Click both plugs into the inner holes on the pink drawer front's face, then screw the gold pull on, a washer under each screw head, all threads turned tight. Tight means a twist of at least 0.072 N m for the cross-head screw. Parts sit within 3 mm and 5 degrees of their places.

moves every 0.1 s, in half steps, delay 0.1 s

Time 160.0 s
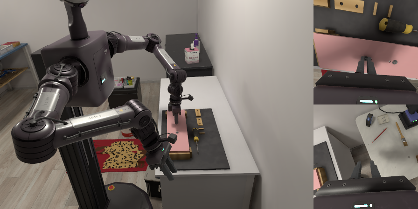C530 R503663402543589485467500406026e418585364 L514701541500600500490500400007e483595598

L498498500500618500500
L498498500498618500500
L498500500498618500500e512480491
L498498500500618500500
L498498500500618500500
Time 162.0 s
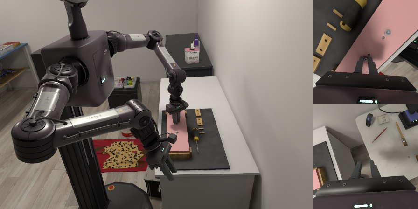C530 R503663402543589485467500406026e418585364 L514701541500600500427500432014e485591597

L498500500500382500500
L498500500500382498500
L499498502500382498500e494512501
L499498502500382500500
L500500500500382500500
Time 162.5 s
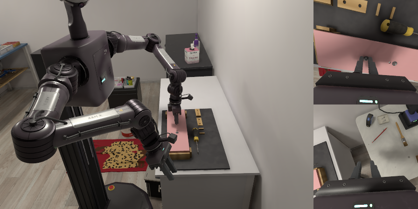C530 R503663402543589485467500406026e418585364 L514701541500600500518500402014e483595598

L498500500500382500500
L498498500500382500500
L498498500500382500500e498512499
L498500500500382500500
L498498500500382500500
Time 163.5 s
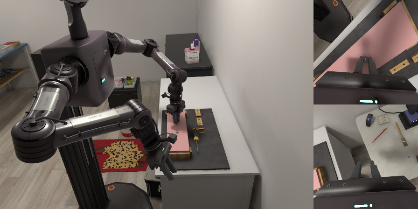C530 R503663402543589485467500406026e418585364 L514701541500600500557500582014e478604600

L498500500500398500500e498508499
L498498500500480500500
L498498500500570500500
L498498500500610500500
L498498500500618500500
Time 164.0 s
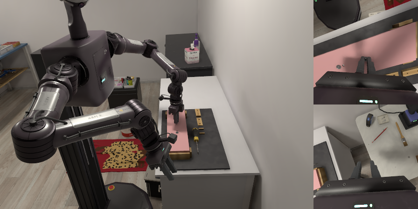C530 R503663402543589485467500406026e418585364 L514701541500600500562500579008e478603600

L498500500500620500500e513484495
L498498500500618500500
L498498500500618500500
L498498500500618500500
L498500500500618500500
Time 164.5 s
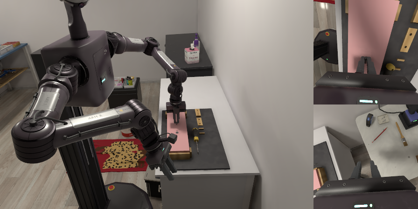C530 R503663402543589485467500406026e418585364 L514701541500600500598500479008e480600599

L498500500500618500500e511484495
L498498500500618500500
L499498502500618500500
L499498502500618500500
L499498502500618500500e511484493
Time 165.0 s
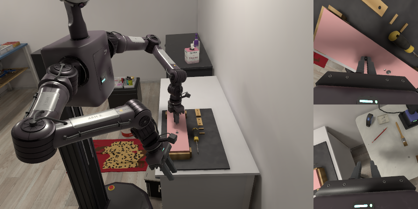C530 R503663402543589485467500406026e418585364 L514701541500600500535500406008e482597598

L498500500500618500500
L498498500500618500500
L498498500498618500500e512480491
L499500502498618500500
L499498502500618500500
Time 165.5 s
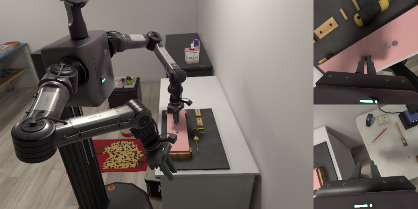C530 R503663402543589485467500406026e418585364 L514701541500600500431500428008e485592597

L499498502500618500500
L499498502500618500500
L499498502500618500500e513482486
L499498502500618498500
L499498502500610498500
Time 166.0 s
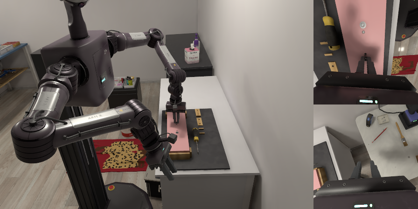C530 R503663402543589485467500406026e418585364 L514701541500600500405500530008e487587595

L499498502500570500500
hold
hold
hold
L499498502502450500506e501506498
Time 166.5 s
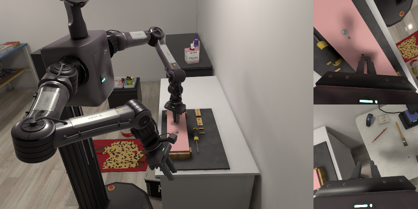C530 R503663402543589485467500406026e418585364 L514701541500600499425500567008e488585594

L499498502502400500500
L499498502500384500500
L499500502500382500500
L496500501500382500500e495516503
L498500500500382498500
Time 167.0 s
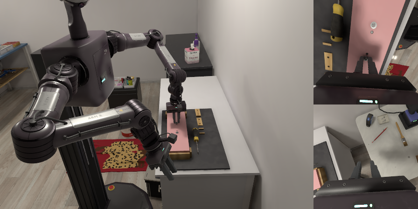C530 R503663402543589485467500406026e418585364 L514701541499600500402500481014e486589596

L498498499500382498500
L496498499500382500500
L498498500500382500500
L499500502500382500500e496514501
L499500502500382500500
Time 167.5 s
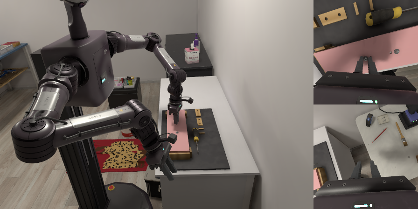C530 R503663402543589485467500406026e418585364 L513701541500600500474500403014e484594598

L500498500500382500500
L498498500500382500500
L498500500500382500500
L498500500500382500500e498512499
L498498500500382500500
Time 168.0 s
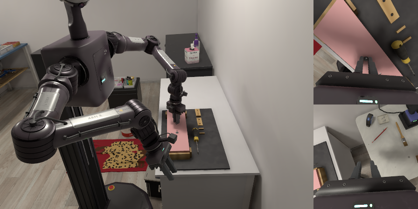C530 R503663402543589485467500406026e418585364 L514701541500600500576500435014e481598599

L498498500500382500500
L498500500500382500500
L498500500500382500500
L498500500500382500500e497510497
L498498500500382500500
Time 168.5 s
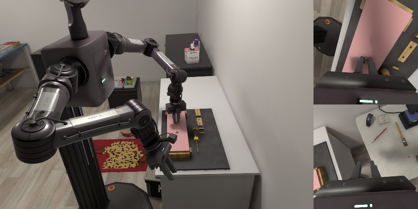C530 R503663402543589485467500406026e418585364 L514701541500600500592500539014e479602600

L500498500500382500493
L498500500500382500500
L498498500500398500500
L498498500500482500500e505498497
L499500502500570500500
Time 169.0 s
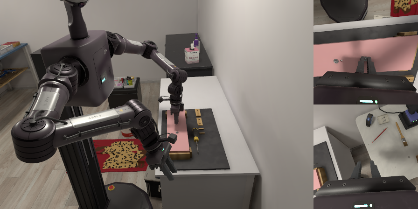C530 R503663402543589485467500406026e418585364 L514701541500600500520500598008e477605600

L498500500500610500500
L498500500500618500497
L498500500500618500500
L498500500500618500500e511486495
L498500500500618500500
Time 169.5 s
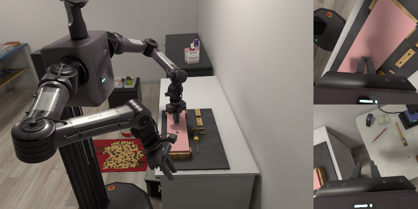C530 R503663402543589485467500406026e418585364 L514701541500600500597500523007e480601599

L498500500500618500500
L498500500500618500500
L498500500500620500500e511484495
L498500500500620500500
L498500500500618500500
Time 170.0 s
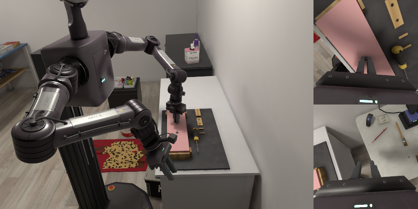C530 R503663402543589485467500406026e418585364 L514701541500600500571500430007e481598599

L498500500500618500500e511486493
L498500500500618500500
L498500500500618500500
L498500500498618500500e511482493
L498500500500618500500
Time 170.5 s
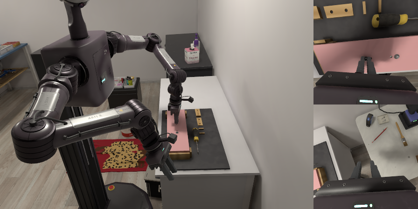C530 R503663402543589485467500406026e418585364 L514701541500600500468500405007e484594598

L498500500500618500500
L498498500500618500500
L498498500500618500500e513478488
L499500502500618500500
L499500502500618500500
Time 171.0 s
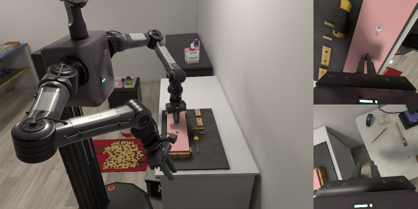C530 R503663402543589485467500406026e418585364 L514701541500600500400500498007e487588595

L499498502500618500500
L498498500500610500500
L498498500500568500500
L499498502500524500500
hold
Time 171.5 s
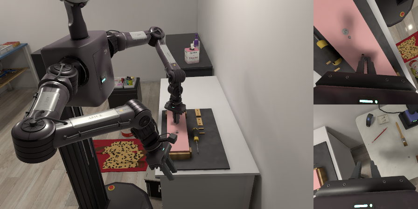C530 R503663402543589485467500406026e418585364 L514701541500600500425500566007e489585594

hold
hold
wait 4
L499498502500450500507
L499498502500400500500
L499498502500384500500e493518506
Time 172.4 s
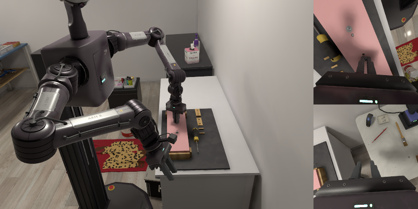C530 R503663402543589485467500406026e418585364 L514701541500600500411500545007e488586594

L499498502500382500500
L499498502500382500500
L498500500500382500500
L498500500500382500500e496514501
L498500500500382500500
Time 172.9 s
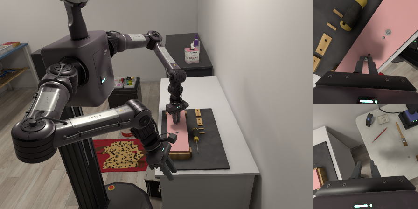C530 R503663402543589485467500406026e418585364 L514701542500600500427500432014e485591597

L498498500500382500500
L498498500500382500500
L498498500500382500500
L499500502502382500500
L498500500502382500500e498512499
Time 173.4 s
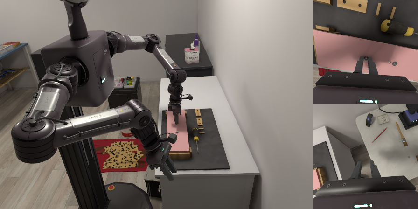C530 R503663402543589485467500406026e418585364 L514701542500600500518500402014e483595599

L498500500500382500500
L500498500500382500500
L498498500500382500500
L498498500500382500500
L498500500500382500500e498510499
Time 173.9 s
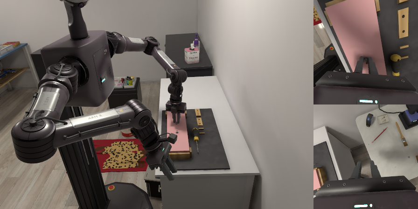C530 R503663402543589485467500406026e418585364 L514701541500600500596500473014e480599599

L498500500500382500500
L498498500500382500500
L496498501500382500500
L498500500500382500492
L498500500500382500500e499510496
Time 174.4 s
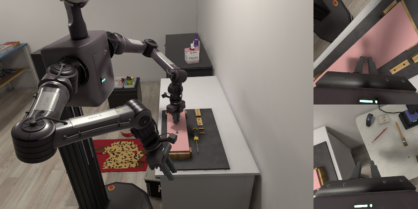C530 R503663402543589485467500406026e418585364 L514701541500600500566500575014e478603600

L498500500500398500500
L498498500500480500500
L498498500500570500500
L499498502500610500500
L499498502500618500500
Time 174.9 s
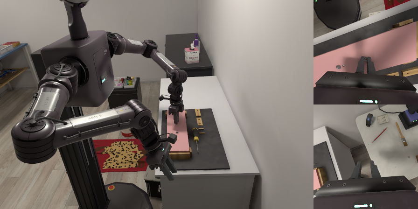C530 R503663402543589485467500406026e418585364 L514701541500600500553500585008e478604600

L499498502500618500500e513484495
L499498502500618500500
L499498502500618500500
L499498502500618498500
L499498502500620498500e511486493
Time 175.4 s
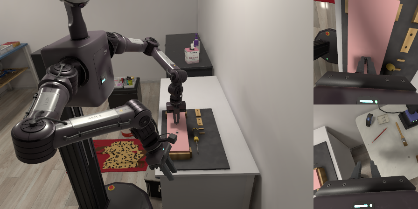C530 R503663402543589485467500406026e418585364 L514701541499600500600501490008e480601599

L499498502500618500500
L499498502502618500500
L499498502500618498500e512486491
L499498502500618500500
L499498502500618500500
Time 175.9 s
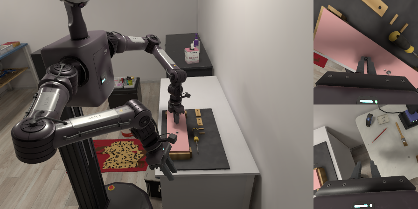C530 R503663402543589485467500406026e418585364 L514701541500600500535500406008e482597599

L499498502500618500500
L499498502500618498500e512482491
L499498502500618498500
L499498502500618500500
L497498503500620500500
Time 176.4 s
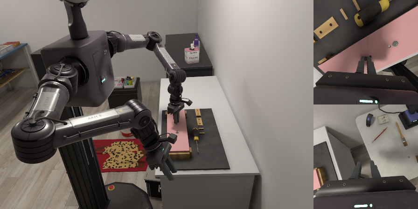C530 R503663402543589485467500406026e418585364 L514701541500600500431500428008e484592597

L499498502500618500500e513480488
L499498502502618500500
L499498502502618500500
L497498503500618500500
L497498503500610500500
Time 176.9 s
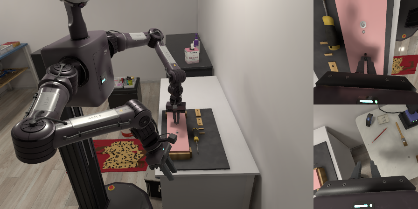C530 R503663402543589485467500406026e418585364 L514701541500600500405500530008e487587595

L497498503500570500500
hold
L499498502
hold
L499498502500500500507
hold
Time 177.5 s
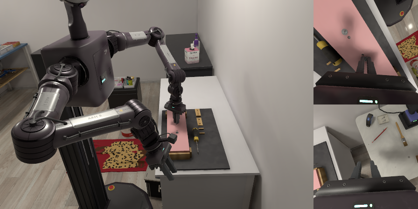C530 R503663402543589485467500406026e418585364 L514701541500600500426500567008e488585594

hold
hold
L498494500
L498474500e502482500
L501452498500498500533
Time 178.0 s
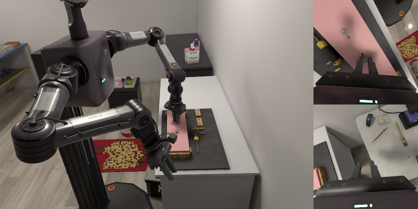C530 R503663402543589485467500406026e418585364 L514700542500600500426500567015e488585594

L510442489492490500500
L524446479484478502500
L540458471475466506500
L552470460465458509500
L559480456462454512500
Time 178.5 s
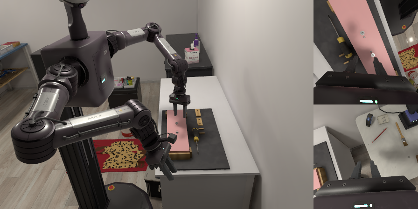C530 R503663402543589485467500406026e418585364 L521687536499599485414507550048e485580598

L559486456462454514500
L558494454463456518500
L555502457464458520500
L541522469473468515500
L524542481484482508500
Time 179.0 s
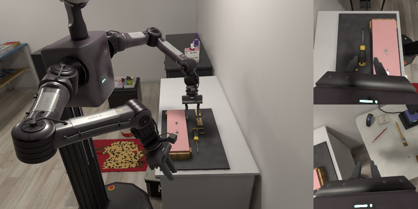C530 R503663402543589485467500406026e418585364 L537686524498588452400502509048e485586598

L510556491492492502500
L501560498
L496538501
L496512501
hold
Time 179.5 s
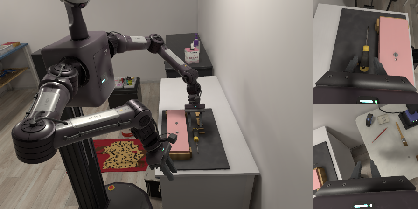C530 R503663402543589485467500406026e418585364 L539698523498585447400500503048e487595593

L498498500
hold
hold
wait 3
L498524500498502500500
L500548500498504500500
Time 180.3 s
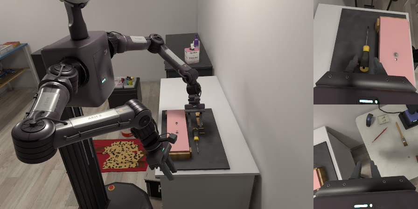C530 R503663402543589485467500406026e418585364 L539698523498585447400500503048e487595593

L500554500500504500500
L500544500
L496534501
L497522503
L498508500
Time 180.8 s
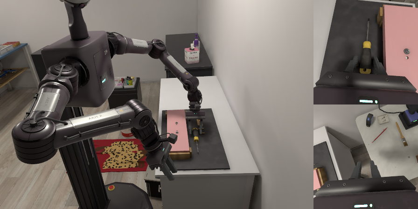C530 R503663402543589485467500406026e418585364 L540711522497585447400500506048e489601587

L499502502
hold
L498498500500500500460
L498498500500500500460
L498498500500500500460
hold
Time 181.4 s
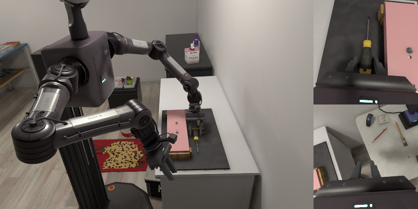C530 R503663402543589485467500406026e418585364 L540712522497585447400500506048e490602586

hold
L498498500500500500461
hold
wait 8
L498498499
hold
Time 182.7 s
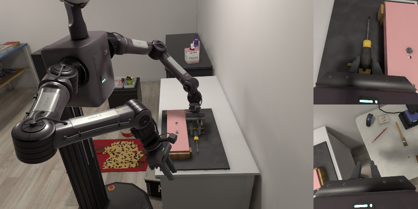C530 R503663402543589485467500406026e418585364 L540712522497585447400500506033e490602586

hold
hold
L499466502
L499432502
L499418502
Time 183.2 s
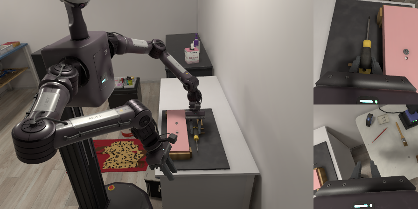C530 R503663402543589485467500406026e418585364 L540707522497585447400500505033e489601587

L496422501500498502500
L499430504506488507500
L500440508513476511500
L497454513523460517500
L496464517528448520500e509474494
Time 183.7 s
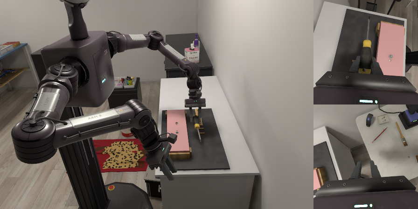C530 R503663402543589485467500406026e418585364 L540689524499588453401494492033e487590595

L497468519530444519500
L497470519531442517500
L496472517531440515500
L497472519530438511500
L497470521529438507500
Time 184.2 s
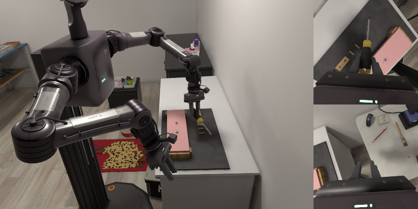C530 R503663402543589485467500406026e418585364 L539681529501598480422489438033e489585592

L498468523528438505500
L497470519520440513500e523482463
Re504506501 L494474518510442522500e523468461
L494474518505442528500e521460462
L496472516503442528500e517462463
